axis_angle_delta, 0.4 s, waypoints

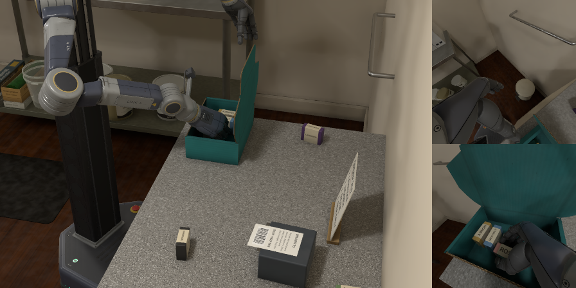R 441 8 43, -35 54 -76, 92 37 -16, 32, tips 15 23 124, 21 71 125, 4 70 125, -13 71 121, -27 73 109. L 420 234 240, 31 -21 -93, 13 -95 27, 96, tips 15 12 123, 21 -106 124, 4 -106 125, -13 -107 122, -28 -104 102. Base. Camera 1289 -1260 1031, -45 69 -57, 84 55 0

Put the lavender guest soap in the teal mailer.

right position: 0.0 -0.8 8.2; rotation: -0.03 -0.17 -0.98 2.1; gripper: 3.0; thumb: 0.0 0.1 0.0; index: 0.0 -0.1 0.0; middle: 0.0 -0.1 0.0; ring: 0.0 0.0 0.0; little: 0.0 -0.1 0.0
left position: 0.0 0.0 0.0
base: 0.0 0.0 0.0
